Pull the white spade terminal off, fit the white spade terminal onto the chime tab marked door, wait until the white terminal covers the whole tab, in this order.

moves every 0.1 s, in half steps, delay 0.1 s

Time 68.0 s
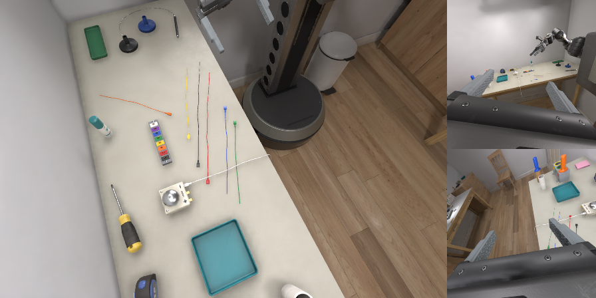C566 R514583351550550429414523455110e461585447 L656555365403507475480537591110e745593424

hold
R498504494503504500500
R493512485504510499492
R484524469510518499500
R475536453514526501490
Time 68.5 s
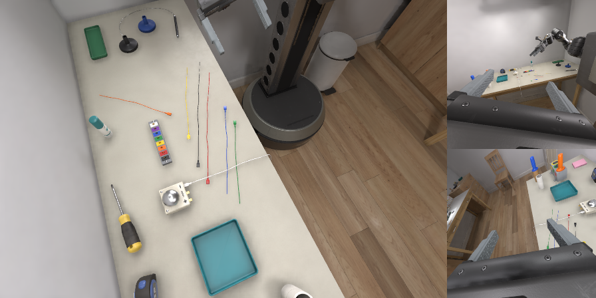C566 R512586348545553428411525463096e460584445 L656555365403507475480537591110e745593424

R470544441518534500500
R469548439518536500489
R469546439518538500500
R469546442518538500490
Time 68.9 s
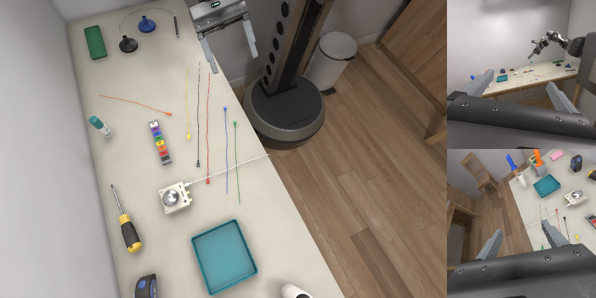C566 R507594337530561426405528484081e458578436 L656555365403507475480537591110e745593424

R469548442518538500500
R469548442518538500490
R469548442518536500500e502454425
R469548445518536500490e506462421
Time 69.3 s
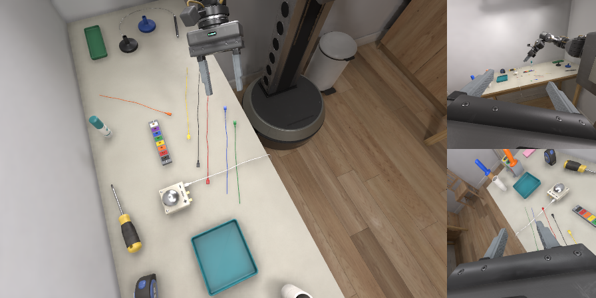C566 R501603326513570429405529511061e457571422 L656555365403507475480537591110e745593424

R469550445520536499500e509468416
R469550445518538500490e515472410
R469550445520538502500e523474410
R470550447520538502490
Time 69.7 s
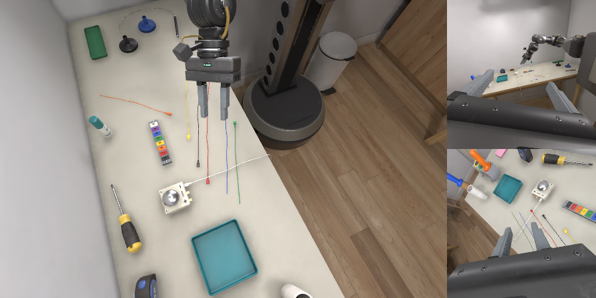C566 R495613316497578438411526537040e460565406 L656555365403507475480537591110e745592424

R471550448518536500500
R473550450518536500490
R471552451518538500500
R472554452520538499495
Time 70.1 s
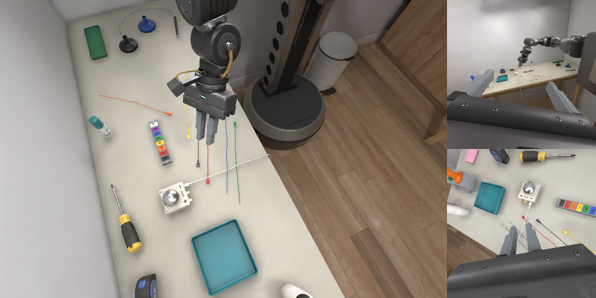C566 R489623306484586451423520560020e466565389 L656555365403507475480537591110e745593424

R471554454518538500500
R472554455520536502500
R474556457520536502500
R475558461518536500500
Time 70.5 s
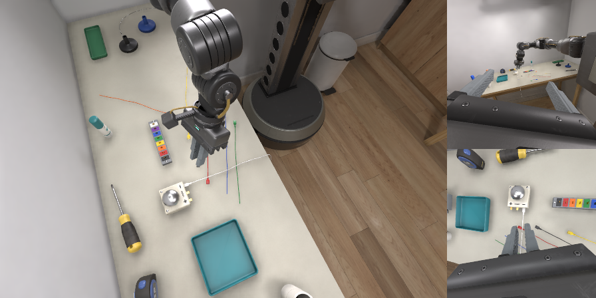C566 R484633297474591467440511579015e475568373 L656555365403507475480537591110e745593424

R477558467518534500500e561508427
R478556474516532500500e561504432
R484542482513526500500e551498449
R491530492508518501500e535504467
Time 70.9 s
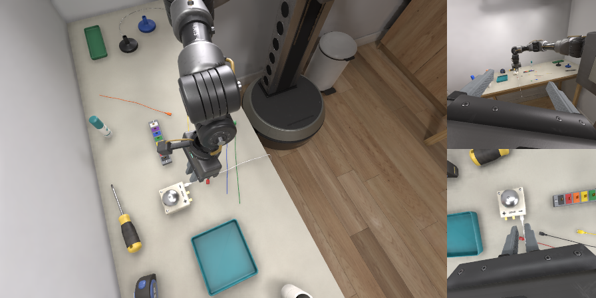C566 R479644292469594484458502591015e487569360 L656555365403507475480537591110e745593424

R496514495e520500480
hold
R498500501500502500500
hold
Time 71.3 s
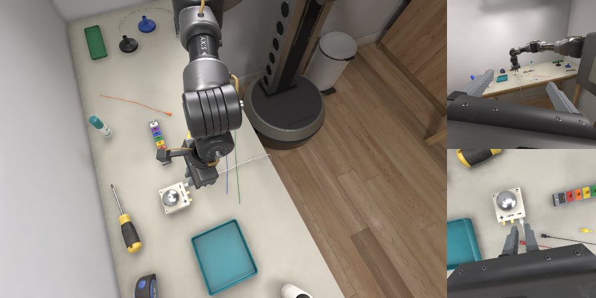C566 R479646291469594487461500592015e489569358 L656555365403507475480537591110e745593424

hold
R496518498
R492534497
R489542496
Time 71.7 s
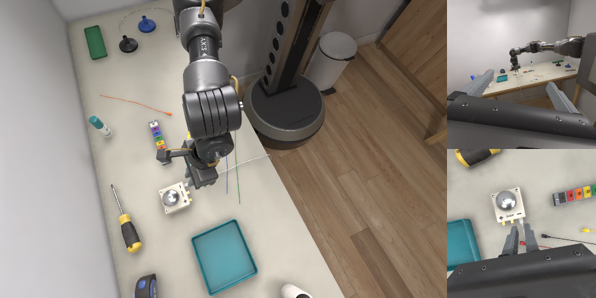C566 R478649291468594487462500592015e490571357 L656555365403507475480537591110e745593424

R492534497
R494526500
R497518500
R497514500
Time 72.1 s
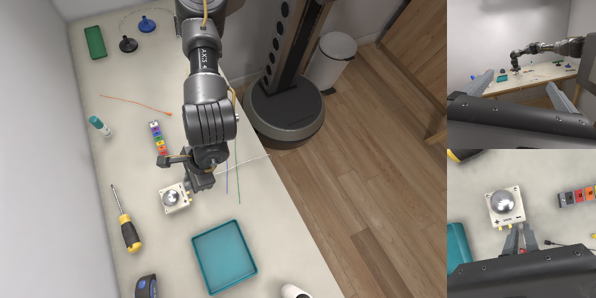C566 R477654291468594487462500592015e490573357 L656555365403507475480537591110e745593424

R499510498
R499506498
hold
hold
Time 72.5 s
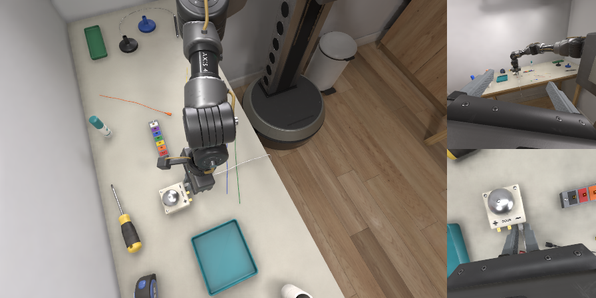C566 R476656290469594487462500592015e491574356 L656555365403507475480537591110e745593424

R498498501500500500486
hold
R500500500
hold
hold
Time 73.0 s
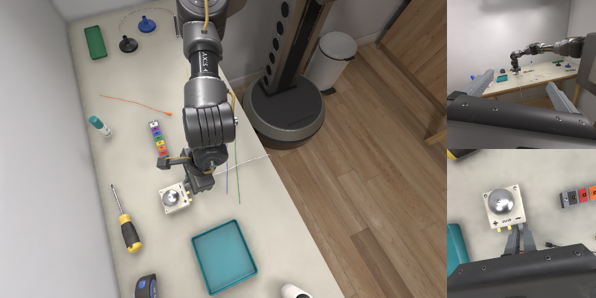C566 R476656290469594487462500592009e491574356 L656555365403507475480537591110e745593424

hold
R508498503500488500500
R515496503500478497500
R518496503500490497500
R518496503502512496500
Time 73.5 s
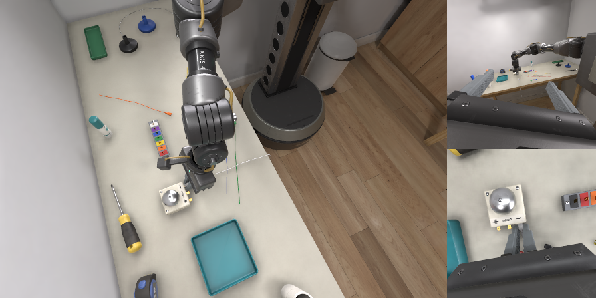C566 R476656290469594484455500589009e488573358 L655555364403507476480537591110e745593423

R518496503500528497500
R518496503500528497500 L507500502
R520496502500508497500e509518495 L505500503
R520496504502484496500e491508508
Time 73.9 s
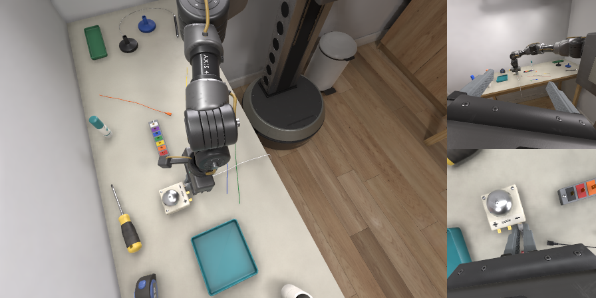C566 R477656290467594489469500595009e492575356 L655555364403507475480537591110e745593423

R520496504502470496500e479496518
R520496504502470496500e479488518
R520496504502490496500e496490501
R518496503502512496500e514492485
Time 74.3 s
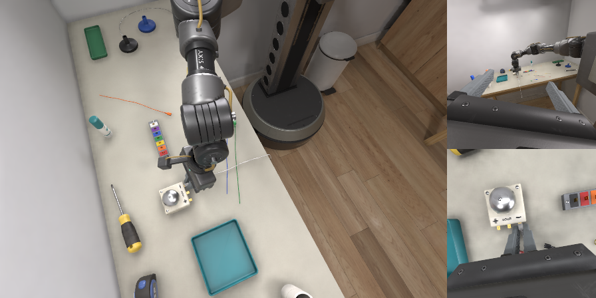C566 R477656291469594484455500589009e488574359 L655555365403507475480537591110e745593424

R520496502502528496500
R521496500502528496500
R521496503502508496500
R520496504502484496500
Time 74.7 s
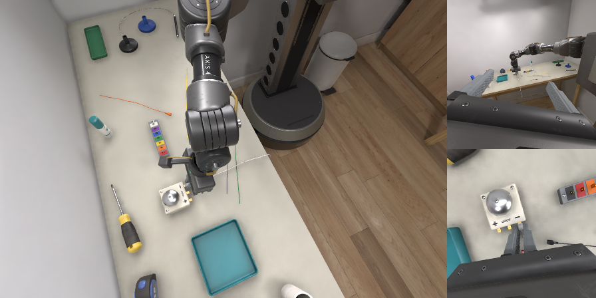C566 R477656290467594489469500595009e492574355 L655555364403507475480537591110e745593424

R520496504502468496500
R520496504502470496500
R520496504500490497500
R521496503500512497500
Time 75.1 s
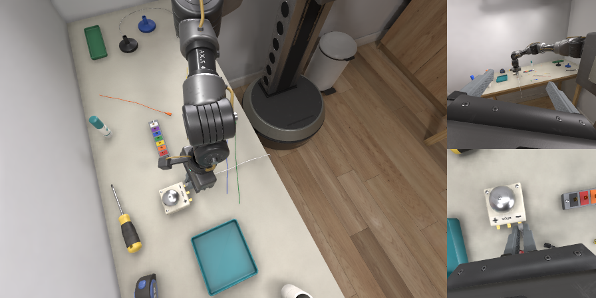C566 R477656291469594485456500590009e489573358 L655555365403507475480537591110e745593424

R523496502502526496500
R523496502502526496500
R521496503502508496500
R511496501499488498500
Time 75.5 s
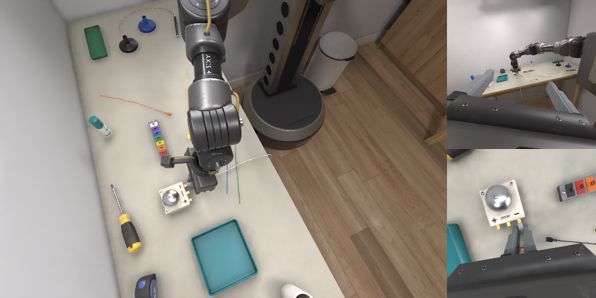C566 R480655291468594489468500595009e493574355 L656555365403507475479537591110e745593424

R500500500499484498500
R496502501
hold
R501498502
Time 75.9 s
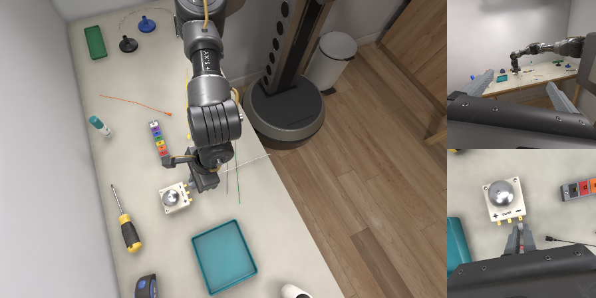C566 R480656291470594487461501592009e490573357 L656555365403507476480537591110e745593424

hold
hold
R502500499
hold
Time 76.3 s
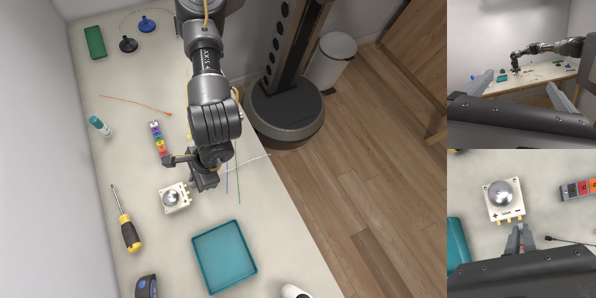C566 R480655291470594486461501592009e490573357 L656555365403507475480537591110e745593424

hold
R505500496501500502500
R507504489501502502500
R508504482500502503500
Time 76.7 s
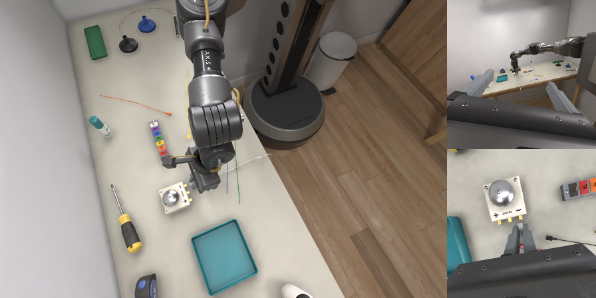C566 R481656290469594487461500592009e492574356 L656555365403507475480537591110e745593424

R507502478
R507500481
R502498487
R499500493
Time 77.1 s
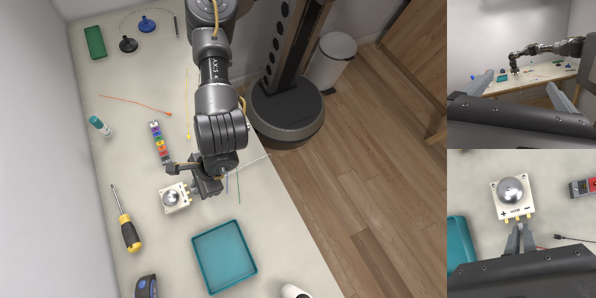C566 R482656287468594487462500592009e496574353 L656555365403507475480537591110e745593424

hold
R500500500
hold
hold
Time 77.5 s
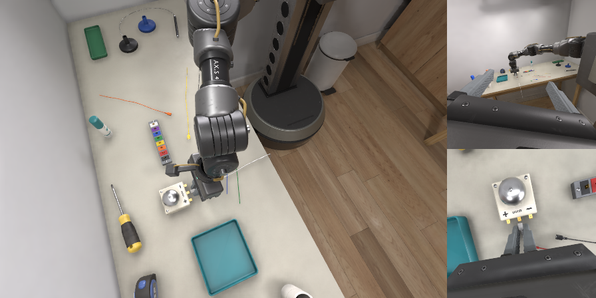C566 R482656286468594487462500592009e496574352 L656555365403507475480537591110e745593424

hold
hold
hold
hold
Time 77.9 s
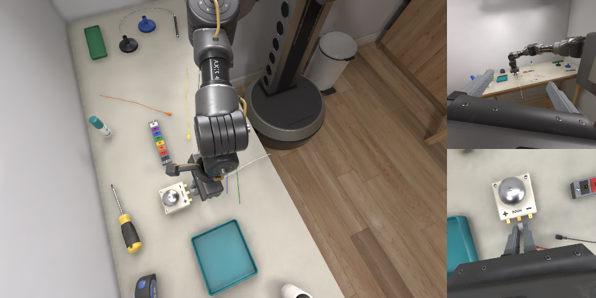C566 R482656286468594487462500592009e496574352 L656555365403507475480537591110e745593424

hold
hold
R497498500
R494498500
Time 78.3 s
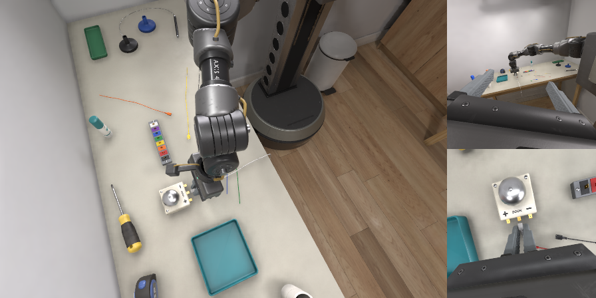C566 R481656286468594487462500592009e496574352 L656555365403507475480537591110e745593424

R490498498
R489500499
R487500498
R483502499500500503500
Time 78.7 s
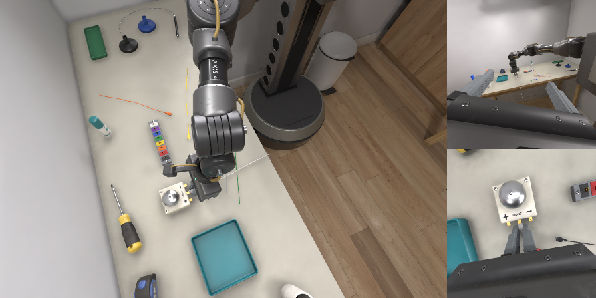C566 R480656286469594487462500592009e496574352 L656555365403507475480537591110e745593424

R480502498500490503500
R479502500498482504500
R479502497498494504500
R480502496498516504500
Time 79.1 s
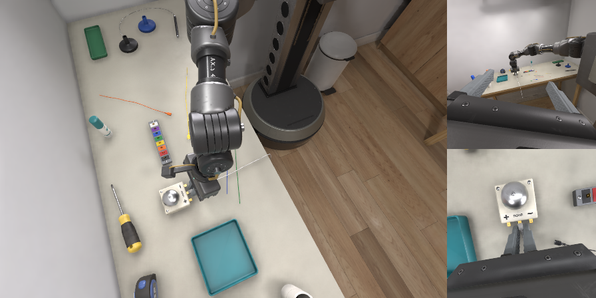C566 R480656286470594485455500589009e494574354 L657555365403507475480537590110e745593424

R480502496498532504500
R480502496498532504500
R479502497498510504500
R479502500498488504500
